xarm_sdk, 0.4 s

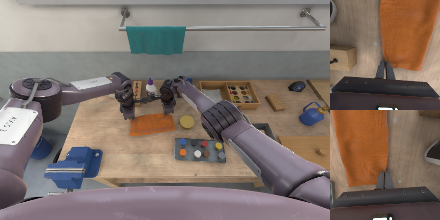R 590 -5 14, -1 5 -100, 97 24 0, 2. L 558 183 15, 1 0 -100, -100 -7 -1, 5. Base. Head 0 56. Camera 127 1 739, 56 0 -83, 0 -100 0
right.set_servo_cartesian([589.7, -5.5, 13.9, 179.8, -2.7, 103.7])
right.set_gripper_position(14)
left.set_servo_cartesian([558.2, 182.5, 15.0, -179.5, -0.2, -86.1])
left.set_gripper_position(36)
base.move(0.0, 0.0, 0.0)
head.move(0.0, 56.0)

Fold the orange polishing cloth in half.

right.set_servo_cartesian([587.9, -8.1, 20.6, 179.8, -0.4, 103.5])
right.set_gripper_position(26)
left.set_servo_cartesian([555.8, 181.7, 20.0, -180.1, -0.1, -85.9])
left.set_gripper_position(35)
